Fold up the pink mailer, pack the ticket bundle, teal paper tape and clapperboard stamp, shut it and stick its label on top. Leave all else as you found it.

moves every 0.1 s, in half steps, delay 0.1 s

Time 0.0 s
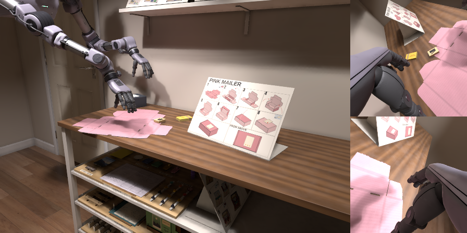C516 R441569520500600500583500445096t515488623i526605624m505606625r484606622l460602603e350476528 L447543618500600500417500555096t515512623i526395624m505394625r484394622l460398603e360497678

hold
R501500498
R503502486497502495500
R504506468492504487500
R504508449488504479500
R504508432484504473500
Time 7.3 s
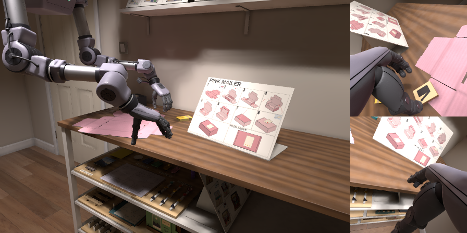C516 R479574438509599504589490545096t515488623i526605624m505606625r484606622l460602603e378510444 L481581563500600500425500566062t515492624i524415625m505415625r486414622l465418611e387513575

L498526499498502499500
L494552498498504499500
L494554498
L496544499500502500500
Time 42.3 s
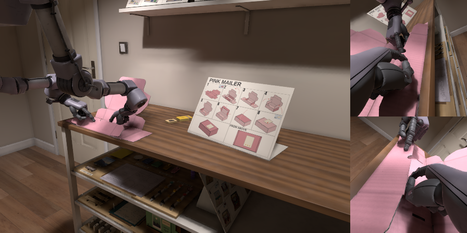C516 R431601530490599508425487565000t533578594i527612620m505541564r489537559l473536554e414528450 L381596542523597498403523511000t533422594i527383618m505460564r489462558l473464554e315534477

Ri498481506 L483472469i499508503
Ri498480506 L469468448i499508504
L458482437i499506502
Ri498479506 L449500439506498502500i500504502
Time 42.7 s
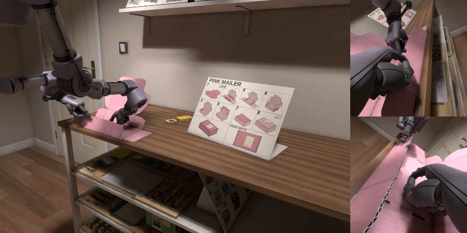C516 R431601530490599508425487565000t533578594i527612621m505541564r489537559l473536554e414528450 L377591536522598499403522510000t533422594i527389621m505460564r489462558l473464554e313534470

Ri498479506 L440518446514498503500i500501500
Ri498479505 L426524463509502503500i500498500
Ri498479505 L415518484494510506500i500497499
L413524515487512506500
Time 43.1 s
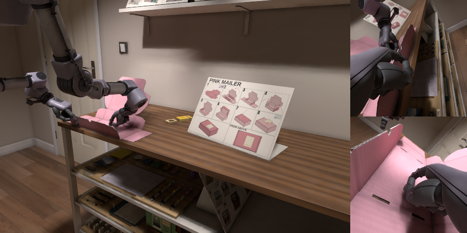C516 R431601530490599508425487565000t533578594i527611621m505541564r489537559l473536554e414528450 L362593526520598504403519512000t533422594i526391622m505460564r489462558l473464554e296531460

Ri498479505 L416548537491512503500
L440546535496508501500
L471522518
hold
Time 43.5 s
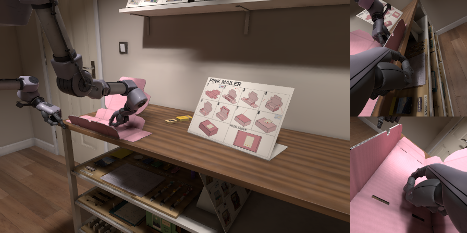C516 R431601530490599508425487565000t533578594i526610621m505541564r489537559l473536554e414528450 L348601532517598497403518518000t533422594i526390621m505460564r489462558l473464554e285530471

hold
hold
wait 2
L500502494
hold
